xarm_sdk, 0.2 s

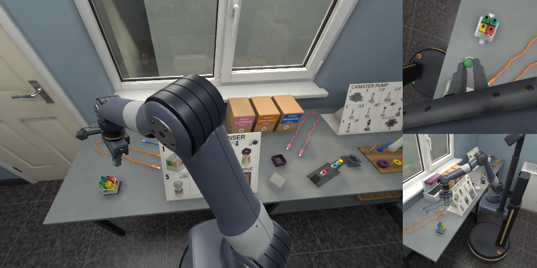R 377 425 247, -17 24 -95, 82 58 0, 14. Base. Head -6 49. Camera 19 147 774, 66 -7 -75, -10 -99 0
arm.set_servo_cartesian([376.8, 424.9, 247.1, -179.8, -17.4, 125.1])
arm.set_gripper_position(106)
base.move(0.0, 0.0, 0.0)
head.move(-5.8, 48.7)

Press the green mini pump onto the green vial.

arm.set_servo_cartesian([379.5, 483.4, 222.1, -180.5, -18.1, 130.3])
arm.set_gripper_position(0)
base.move(0.1, -0.3, 0.0)
